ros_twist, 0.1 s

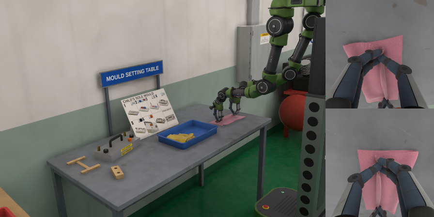R 543 -17 26, 0 0 -100, -99 -11 0, 0, tips 0 -4 145, 12 4 147, -12 5 147. L 546 194 25, 0 0 -100, 97 -23 0, 0, tips 0 4 146, 12 -5 147, -12 -5 147. Base. Camera -810 1998 833, 70 -64 -30, -68 -73 -5

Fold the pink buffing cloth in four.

right_twist: {linear: {x: 0.000, y: 0.000, z: 0.000}, angular: {x: 0.00, y: 0.00, z: 0.00}}
right_gripper: {position: 0.000}
right_thumb: {thumb_x: 0.000, thumb_y: 0.000, thumb_z: 0.000}
right_index: {index_x: 0.000, index_y: 0.000, index_z: 0.000}
right_middle: {middle_x: 0.000, middle_y: 0.000, middle_z: 0.000}
left_twist: {linear: {x: 0.000, y: 0.000, z: 0.000}, angular: {x: 0.00, y: 0.00, z: 0.00}}
left_gripper: {position: 0.000}
left_thumb: {thumb_x: 0.000, thumb_y: 0.006, thumb_z: 0.010}
left_index: {index_x: 0.000, index_y: -0.006, index_z: 0.011}
left_middle: {middle_x: 0.000, middle_y: -0.008, middle_z: 0.010}
cmd_vel: {linear: {x: 0.000, y: 0.000}, angular: {z: 0.00}}
